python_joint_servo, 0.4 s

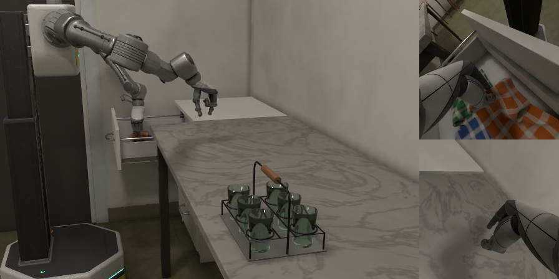R joints 49 69 -71 119 36 -51 61, 618 -263 923, 0 0 -100, 96 29 0, 17, tips 15 27 134, 16 74 136, 7 47 80, -11 43 71. L joints 37 72 -87 108 82 -35 -63, 400 384 688, 5 25 -97, 18 95 25, 0, tips 17 -42 133, 18 -59 134, 7 -48 68, -11 -47 60. Torso joints 774. Base. Camera 145 -2074 1319, 25 93 -26, 96 -26 0
right.servo_j([0.850, 1.206, -1.234, 2.076, 0.636, -0.887, 1.063])
right.gripper.move(0.017)
right.move_thumb(0.015, 0.027, 0.134)
right.move_index(0.016, 0.074, 0.136)
right.move_middle(0.007, 0.047, 0.080)
right.move_ring(-0.011, 0.043, 0.071)
left.servo_j([0.653, 1.249, -1.512, 1.892, 1.430, -0.618, -1.092])
left.gripper.move(0.000)
left.move_thumb(0.017, -0.042, 0.133)
left.move_index(0.018, -0.059, 0.134)
left.move_middle(0.007, -0.048, 0.068)
left.move_ring(-0.011, -0.047, 0.060)
torso.move(0.774)
base.move(0.000, 0.000, 0.000)

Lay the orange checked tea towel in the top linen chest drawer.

right.gripper.move(0.018)
right.move_index(0.017, 0.074, 0.136)
left.servo_j([0.655, 1.222, -1.542, 1.884, 1.357, -0.580, -0.982])
left.move_thumb(0.018, -0.055, 0.128)
left.move_index(0.020, -0.047, 0.129)
left.move_middle(0.007, -0.049, 0.068)
